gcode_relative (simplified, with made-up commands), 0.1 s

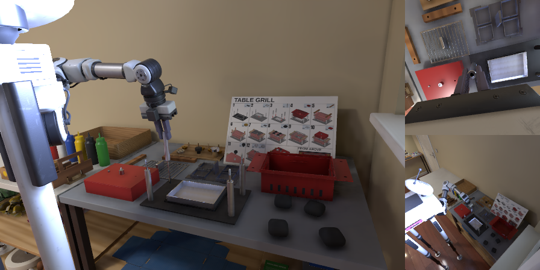R 572 -127 190, 24 0 -97, 0 -100 0, 17. Base. Camera -128 -604 423, 87 42 -28, 41 -91 -6

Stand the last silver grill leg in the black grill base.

G91 G1 X0.0 Y0.0 Z-12.5 A0.0 B0.0 C0.0 S0.1
